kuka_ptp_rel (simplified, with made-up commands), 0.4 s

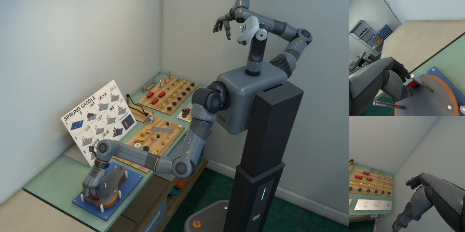R joints 61 87 -32 123 80 -85 53, 551 -253 498, 0 0 -100, 100 0 0, 96, tips 17 -13 122, 29 106 123, 6 107 125, -18 107 121. L joints -21 28 33 93 -5 -89 87, 195 712 88, -4 3 -100, 49 -87 -5, 24, tips 17 -27 123, 25 -67 124, 6 -67 124, -13 -40 66. Torso joints 756. Base. Camera -789 953 1287, 65 -44 -62, -54 -84 3

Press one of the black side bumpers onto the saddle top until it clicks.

R: PTP_REL {A1 -0.05, A2 0.06, A3 0.04, A4 -0.03, A5 0.05, A6 0.05, A7 -0.06}
L: PTP_REL {A1 -2.50, A2 -1.38, A3 -1.07, A4 11.20, A5 0.42, A6 -4.66, A7 -3.74}
L: GRIP(30.3)
